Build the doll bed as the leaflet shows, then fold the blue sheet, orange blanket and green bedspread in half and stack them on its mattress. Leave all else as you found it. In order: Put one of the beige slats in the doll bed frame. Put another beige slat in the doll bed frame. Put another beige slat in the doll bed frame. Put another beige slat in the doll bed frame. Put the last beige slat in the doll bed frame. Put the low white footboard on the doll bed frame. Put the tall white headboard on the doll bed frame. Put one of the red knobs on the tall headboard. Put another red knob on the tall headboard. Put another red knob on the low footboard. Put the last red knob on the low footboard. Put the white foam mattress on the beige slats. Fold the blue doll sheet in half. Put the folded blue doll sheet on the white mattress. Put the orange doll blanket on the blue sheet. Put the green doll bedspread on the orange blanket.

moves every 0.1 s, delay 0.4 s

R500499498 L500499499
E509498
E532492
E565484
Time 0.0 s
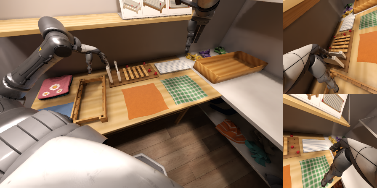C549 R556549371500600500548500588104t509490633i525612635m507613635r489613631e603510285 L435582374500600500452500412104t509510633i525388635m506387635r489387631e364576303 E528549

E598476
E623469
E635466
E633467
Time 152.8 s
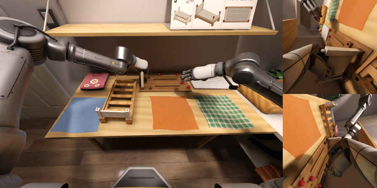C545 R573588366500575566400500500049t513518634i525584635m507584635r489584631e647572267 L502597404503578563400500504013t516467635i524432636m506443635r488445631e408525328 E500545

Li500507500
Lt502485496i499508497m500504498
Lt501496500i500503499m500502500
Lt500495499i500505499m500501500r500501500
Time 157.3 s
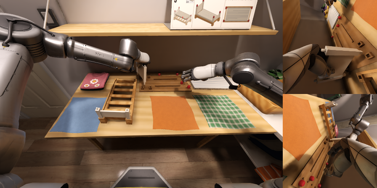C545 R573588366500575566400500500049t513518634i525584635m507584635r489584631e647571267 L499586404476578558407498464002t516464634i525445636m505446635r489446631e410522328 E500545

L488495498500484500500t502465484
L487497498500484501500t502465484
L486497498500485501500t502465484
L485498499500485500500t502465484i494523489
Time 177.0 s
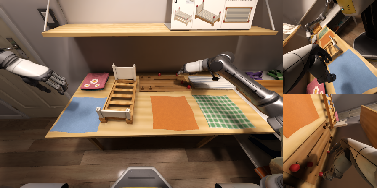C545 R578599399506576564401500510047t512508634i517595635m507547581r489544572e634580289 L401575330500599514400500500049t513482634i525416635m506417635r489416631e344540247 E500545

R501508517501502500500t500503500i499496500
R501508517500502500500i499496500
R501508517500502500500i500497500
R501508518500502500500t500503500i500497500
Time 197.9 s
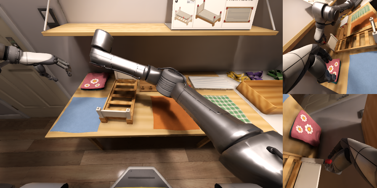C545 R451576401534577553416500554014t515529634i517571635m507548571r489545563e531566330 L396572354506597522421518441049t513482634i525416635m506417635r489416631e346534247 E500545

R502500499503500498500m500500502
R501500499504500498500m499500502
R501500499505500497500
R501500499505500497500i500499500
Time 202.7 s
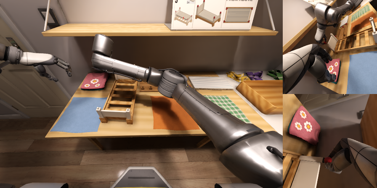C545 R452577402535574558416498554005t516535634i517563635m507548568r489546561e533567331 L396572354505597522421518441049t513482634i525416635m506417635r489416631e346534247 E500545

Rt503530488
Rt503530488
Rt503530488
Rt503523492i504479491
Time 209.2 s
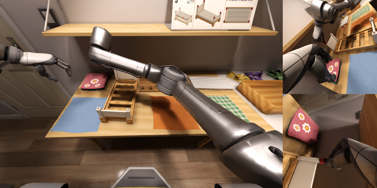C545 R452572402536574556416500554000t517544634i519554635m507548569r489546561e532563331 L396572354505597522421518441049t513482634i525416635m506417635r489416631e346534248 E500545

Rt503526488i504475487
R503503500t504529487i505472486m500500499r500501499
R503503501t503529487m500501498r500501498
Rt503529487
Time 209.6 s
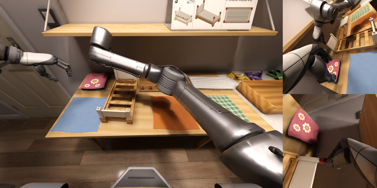C545 R452572402536575556416500554000t517544635i519554635m507548571r489545563e532563331 L396572354505597522421518441049t513482634i525416635m506417635r489416631e346534248 E500545

R503504501t503528487m500501498
R503504501t502521491i504480491m500500499
R503504501t502521491m500499500
R503505502t502523491i504478490m500499501r500500501
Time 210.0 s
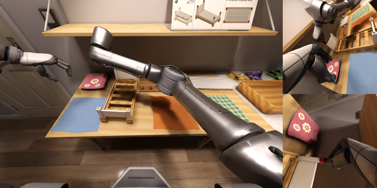C545 R452572403536575556416500554000t518545634i518554635m507548570r489546562e532563331 L396572354506597522421518441049t513482634i525416635m506417635r489416631e346534248 E500545

Rt504529487i506472486
Rt504529487m500501500r500500499
Rt503524490i505477489m500501499
Rt502521492i504480492r500500499
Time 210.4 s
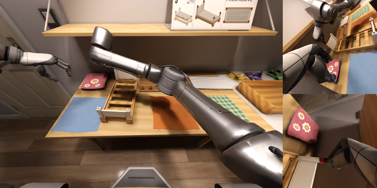C545 R452572403536575556416500554000t517544634i518554635m507548569r489546561e532563331 L396572354506597522421518441049t513482634i525416635m506417635r489416631e346535248 E500545

Rt502522491i504479491m500500501r500500501
Rt502519492i503482492
R503506500t500502500i500501501m500499505r500499504
Rm500499507r500498506
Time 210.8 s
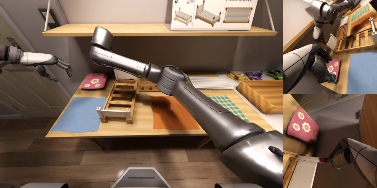C545 R452573403536575556416500554000t517544635i518554635m507549569r489546561e532563331 L396572354505597522421518441049t513482634i525416635m506417635r489416631e346535248 E500545

R502507501t503526489i503476488m500499504r500499504
R502507501t502516494i502486494m500500499r500499500
R502507501t502514495i502488496m500500498r500500499
R502508501t503526488i505476488m500500498r500501498
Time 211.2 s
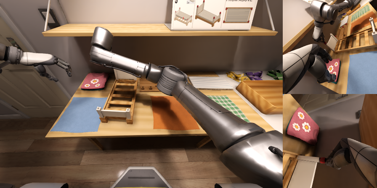C545 R452573403536575556416500554000t517543635i519555636m507548572r489545563e532564331 L396572355506597522421518441049t513482634i525416635m506417635r489416631e346535248 E500545

Rt504530486i506472486m500500497r500501497
R501508500t503529487
Rt504530487m500500497r500501497
Rt504529487m500501498
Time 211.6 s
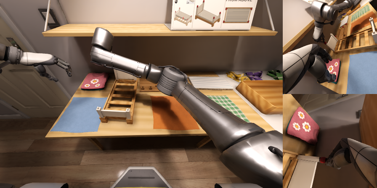C545 R453573404536574556416500554000t517544635i518555635m507548573r489544565e532564331 L396572355505597522421518441049t513482634i525416635m506417635r489416631e346535248 E500545

Rt503528488i505474488m500501498
Rt503525489i505477489
Rt502518493i503483493
Rt500505498i500497499m500499504r500499503
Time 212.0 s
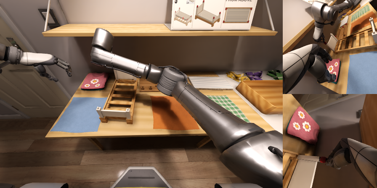C545 R453574404536574556416500554000t517544635i518554635m507548569r489546561e532564331 L396572355505597522421518441049t513482634i525416635m506417635r489416631e346535248 E500545

Rt502519493i503484493
Rt502522492i503481492
R501508499t504531486i506472486m500500499r500500499
Rt503529487i505473487m500501497r500501498
R501509500t501513496i502490496m500500498
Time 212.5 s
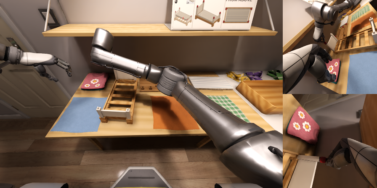C545 R452574404536574556416500554000t517543635i518555635m507548570r489546563e532564331 L396572355505597522421518441049t513482634i525416635m506417635r489416631e346535248 E500545

R501510500t501508497i501495498m500500501r500500501
R501511499m500499505r500498504
Rt503529487i505474487m500500503r500499502
R501512500t504531486i506471486m500500499r500500499
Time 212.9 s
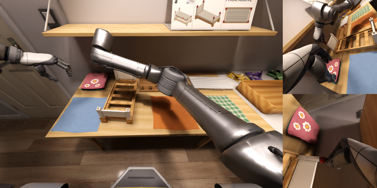C545 R452574404536574556416500554000t517544635i518554635m507548570r489546562e532564331 L396572355505597522421518441049t513482634i525416635m506417635r489416631e346535248 E500545

Rt504530487m500500497
R501513499t504530487m500500497r500501497
Rt501508498i501494498r500501499
R501513500t501502500i500502501m500500503r500499503
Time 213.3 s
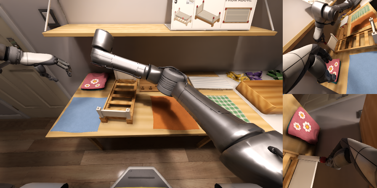C545 R452574404536574557416499554000t517544634i518554635m507547573r489545565e532565332 L396572355505597522421518441049t513482634i525416635m506417635r489416631e346535249 E500545

Rm500499506r500498506
Rt501507498i501496499m500500507r500498506
Rt501511496i501492497m500500504
Rt501511496m500500501r500500501
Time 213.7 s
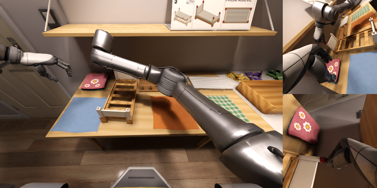C545 R452574403536574557416499554000t517543635i518554635m507548570r489546562e532565332 L396572355505597522421518441049t513482634i525416635m506417635r489416631e346535249 E500545

Rt501503499i500501500
Rm500500501r500500501
R502513501t501506499i500499500m500500502
hold
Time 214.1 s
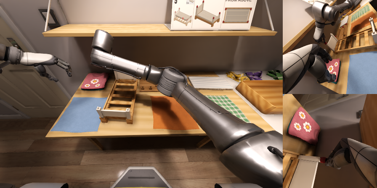C545 R452574403536574557416499554000t517542635i518554635m507547577r489544568e532565332 L396572355505597522421518441049t513482634i525416635m506417635r489416631e346535249 E500545

R502514501t501505499i500500501r500500501
R502515501t502516495i502488496
R501516501t502516494i502487495m500500497r500500498
Rt501503499i500501500
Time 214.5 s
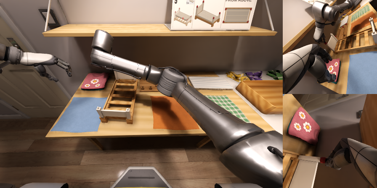C545 R452574403536574557416499554000t517542635i518554635m507547578r489544569e532565332 L396572355505597522421518441049t513482634i525416635m506417635r489416631e346535249 E500545

R502516502m500500499r500500499
Rm500500502r500500502
hold
Rt501506499i500500501m500500503r500500502
hold
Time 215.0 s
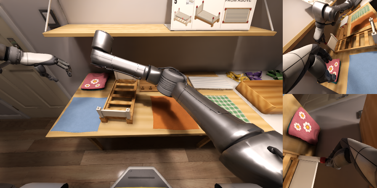C545 R452574403536574557416499554000t517541635i518553635m507547576r489544568e532565332 L396572355505597522421518441049t513482634i525416635m506417635r489416631e345535249 E500545

Rt502514496i502491497m500500501
R502515501t504532486i506472486m500500496r500500497
R501510501t504531486m500500496
R501505501t503524491i504480491r500500497
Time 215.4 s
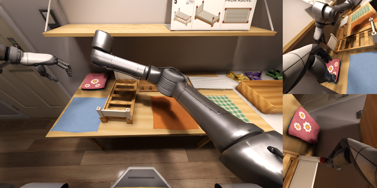C545 R452574403536574557416499554000t517542635i518555635m507547579r489544570e532565332 L396572355505597522421518441049t513482634i525416635m506417635r489416631e345535249 E500545

R501500501t503523491m500500497r500500497
R502496500t503523491m500500497r500500497
R502495499t502521492i503482493m500500497r500501497
Rt502521492m500500497r500501498
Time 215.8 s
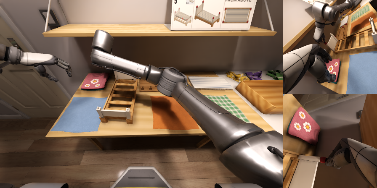C545 R452574403536574557416500554000t517544635i518554635m507547576r489544568e532565332 L396572355505597522421518441049t513482634i525416635m506417635r489416631e346535249 E500545

Rt502513495i502489496m500501498
Rt500502499i498501500m500500502r500500502
Ri498501500m500500505r500499504
Rt503525490i504477490m500500504
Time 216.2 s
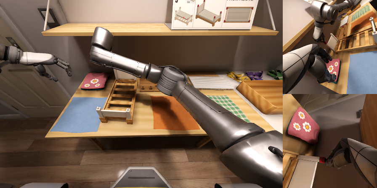C545 R453573403536575556416500554000t517544635i519554635m507547573r489544564e532563331 L396572354506597522421518441049t513482634i525416635m506417635r489416631e346534247 E500545

R502500499t504532486i506470485m500500499r500501499
Rt504530487i506471486m500500497r500500497
Rt501508498i501494498m500500497r500500497
Rt501504498i501498499m500500497r500501497
